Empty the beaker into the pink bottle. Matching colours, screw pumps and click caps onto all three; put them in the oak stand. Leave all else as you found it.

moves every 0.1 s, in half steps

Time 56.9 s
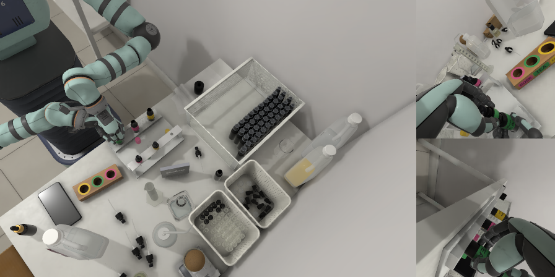C566 R445716343567531432571499570018t513521605i520552605m506552605e333701329 L446702341503600504430499571014t513476604i520450606m505449605e467672418

L500498506
L497498506
L493498505
L493498502
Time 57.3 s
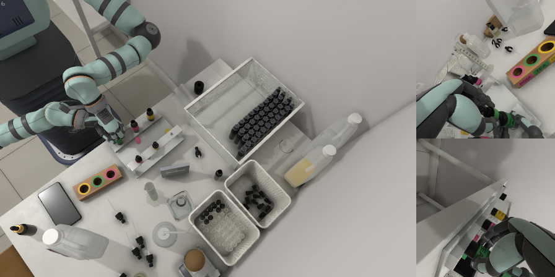C566 R445716344567531432571499570018t513522605i520552605m506553605e333701329 L446702342503600504430499571014t513476604i520450606m505449605e468672419

L494498500
L497500497
L500502497
L501502499
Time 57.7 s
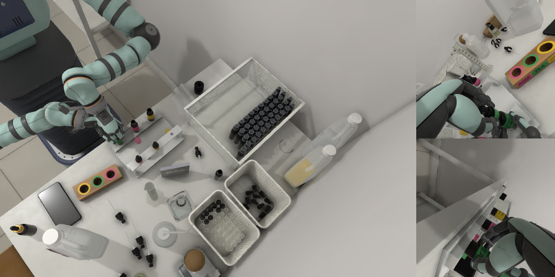C566 R445716343567531432571499570018t513521605i520552605m506552605e332701329 L445703341503600504430499571014t513476605i520450606m505449605e467672418

L499500501m501504499
hold
hold
hold
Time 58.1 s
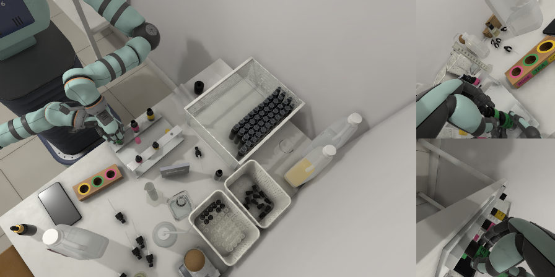C566 R445716343567531432571499570018t513521605i520552605m506552605e332701329 L445703341503600504430499571014t513476605i520450606m506449605e467673419

L499500501t501490498m500503499
L499502501t502490497m500504498
L499502501t502489497
L497500500
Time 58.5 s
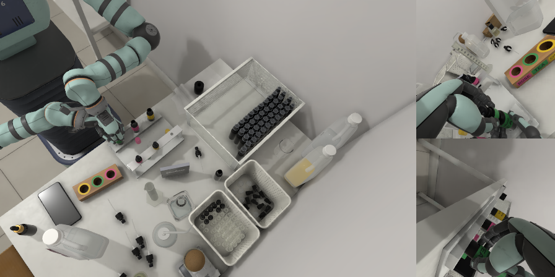C566 R445716343567531432571499570018t513521605i520552605m506552605e332701329 L446704341503600504430499571014t513476605i520450606m506449605e467673419

L497500500t502488497
L499500501501506501500t502487496i498508497m500505498
L499500501503542503500t502485496
L499500501503580503500t502485495
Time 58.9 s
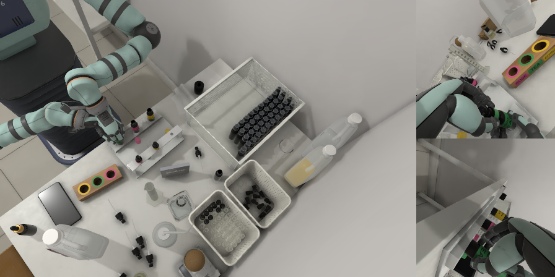C566 R445716343567531432571499570018t513521605i520553605m506552605e333701329 L445704341503600505439497579014t513476605i520450605m506449605e468672421

L499500501502598504500
L499500501503602506500m499505498
L500500503503604506500e516484528
L500498500502604507500
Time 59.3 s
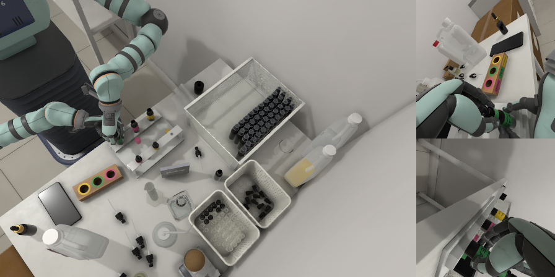C566 R445716344567531432571499570018t513521605i520553605m506552605e332701329 L445704341503600506510494599014t513476604i520450605m505449605e474668430

L500498500502602507500
L500498500503602506500e491496465
L500498500503602506500
L497498500503604506500
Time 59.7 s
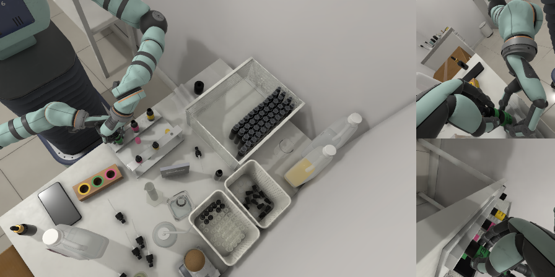C566 R446716343567531432572499570018t513521605i520553605m506552605e333701329 L446704341503600505577494564014t514475604i520449605m505449605e473666424

L497498500503602506500
L497498500503602506500
L499498501503602503500
L499498501503596503500t499486496i499509497
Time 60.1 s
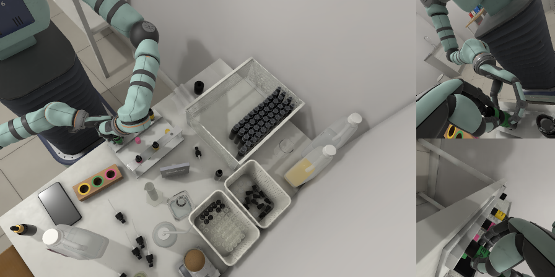C566 R445716343566531432572499570018t513521605i520553605m506552605e333701329 L445704341502600504600498492014t514475604i520449606m505449605e467661407

L499496499501558501500
L500496500501520499500
L500498503
hold
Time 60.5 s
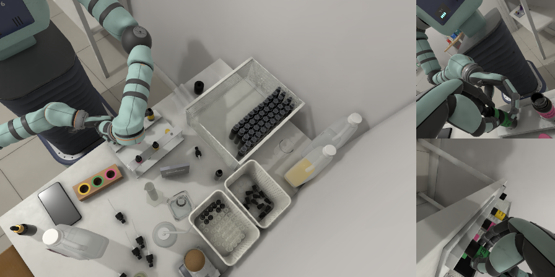C566 R445716343567531432572499570018t513521605i520553605m506552605e333701329 L446704341502600505594499466013t513475604i521450605m505449605e463658400

Lt500489497i498507498m500504499
Lt500496499i499502499m500501499
Lt500501500i500499500m500499500
Lt500501500i500499500m500499500
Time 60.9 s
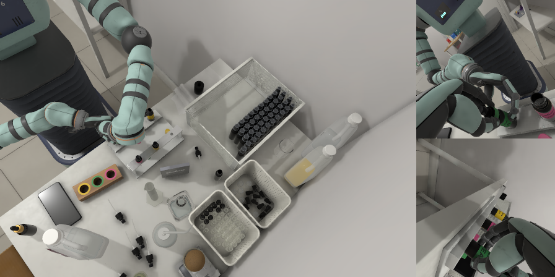C566 R445716343567531432572499570018t513521605i520553605m506552605e332701329 L446704341503600505594499466015t513476604i520449606m505448605e463658400

Lt500502500i500499500m500498500
Lt500502500i500498500m500498500
Lt500506500i500493500m500494500
Lt500505500i500491499m500493500
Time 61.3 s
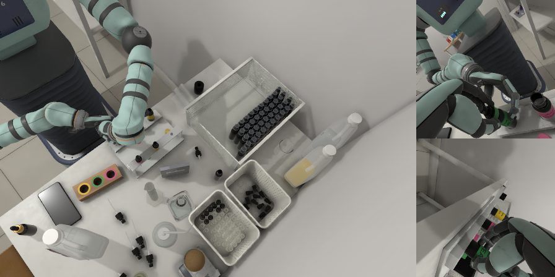C566 R445716343567531432571499570018t513521605i520553605m506552605e332701329 L446704341503600505594499466019t513478604i521446606m505446605e463658400

Lt500503500i499492499
Li499497500
Li499500500
Li500502500
